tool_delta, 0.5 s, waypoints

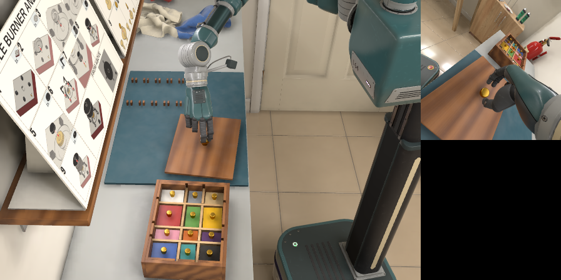R -17 972 1033, 0 100 -1, 12 -1 -99, 37, tips 15 21 125, 24 72 125, 6 73 125, -9 40 65, -21 39 59. Base. Camera 1043, 0 70 72, 100 0 0

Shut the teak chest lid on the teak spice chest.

R500501515500500500489t500506500i500495500m500495500r500500500l500500500 B500500500
